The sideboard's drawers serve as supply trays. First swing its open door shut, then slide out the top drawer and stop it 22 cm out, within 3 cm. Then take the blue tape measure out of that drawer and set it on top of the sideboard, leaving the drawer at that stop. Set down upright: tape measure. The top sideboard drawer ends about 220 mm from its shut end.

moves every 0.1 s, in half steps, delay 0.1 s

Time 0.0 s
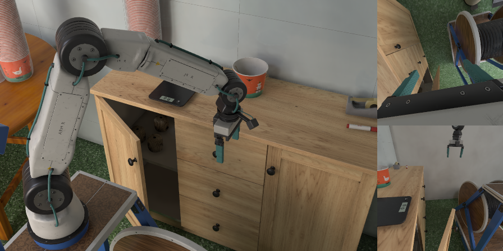C538 R527739522500600500454500411110

hold
R491506506
R476518514499500496500
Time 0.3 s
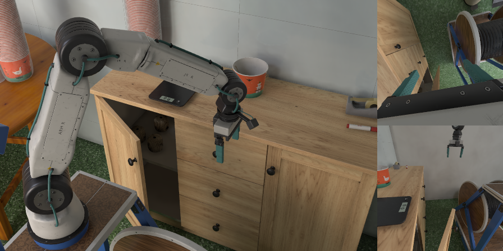C538 R526739522500600500454500411110

R457530528500500494500
R440542539499498492500
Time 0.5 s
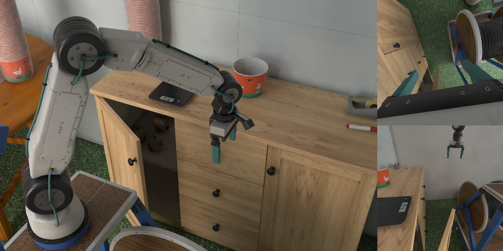C538 R523742524502600499454500411110

R429550544498498490500
R424554546500500489500
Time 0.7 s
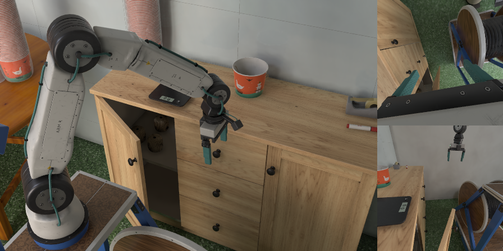C538 R516747529505600499455501411110

R422554547500500489500
R421554549498498490500
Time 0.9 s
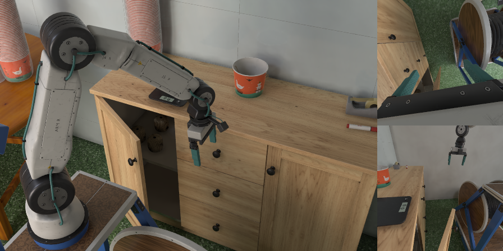C538 R507753534510600499455503411110

R422554548498498490500
R422554547500500489500
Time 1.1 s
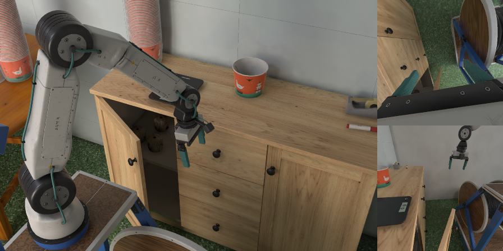C538 R498759539514599498456504410110

R419554545500500489500
R419554545501498491500
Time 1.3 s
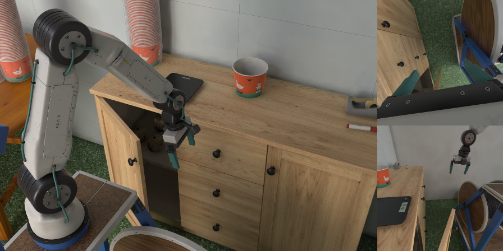C538 R490765544518598497456506410110

R419554545499498492500
R418554544498500490500
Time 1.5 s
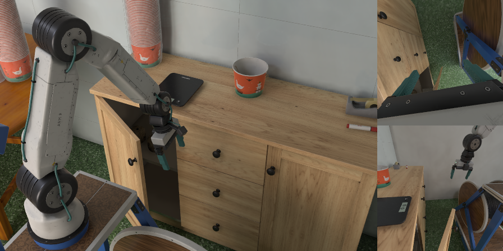C538 R481771549522598497457507410110

R418552542500500489500
R418552542501500491500
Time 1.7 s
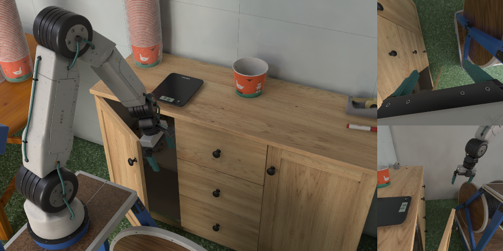C538 R471777554526596496458508410110

R418554542499500492500
R417554540499500492500
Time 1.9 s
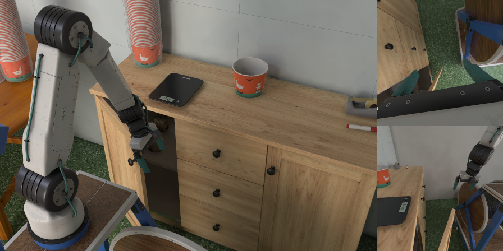C538 R462783559530595496458510410110

R416552538501500491500
R416552538501500491500
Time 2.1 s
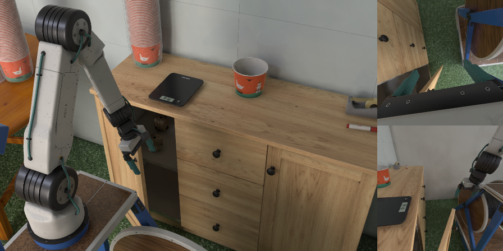C538 R453789563533594496459510409110

R416552538499500492500
R416552538499500492500
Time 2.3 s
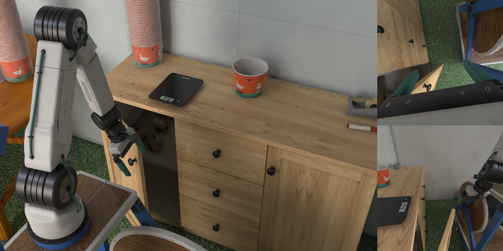C538 R444795568537593496460512409110

R424550541500498489500
R437548547499498487500
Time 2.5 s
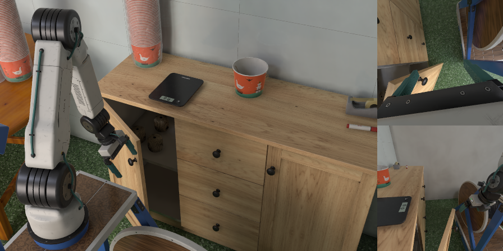C538 R434801572540591495460513409110

R467540552498498486500
R506528553498498484500
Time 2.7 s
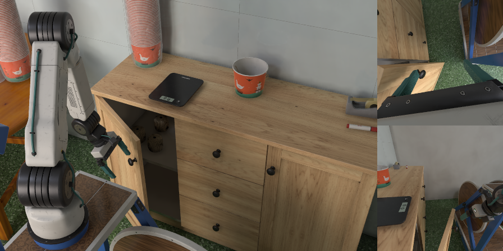C538 R428806577545589495462514409110

R532514548498498486500
R538506534499500492500
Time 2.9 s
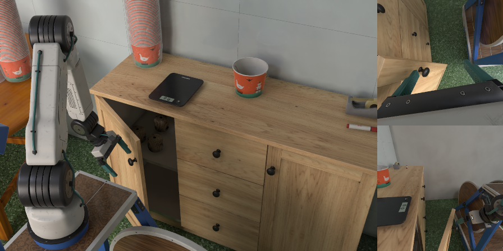C538 R430808583551586495463516408110

R536500524500500496500
R535500523500498496500
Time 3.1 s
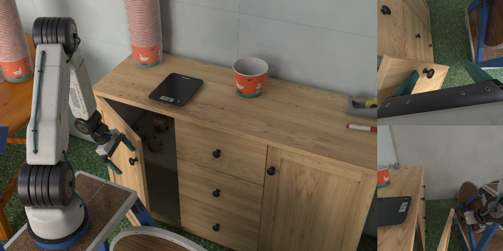C538 R434809587553585494464517408110

R541502527500496494500
R549502536501496493500
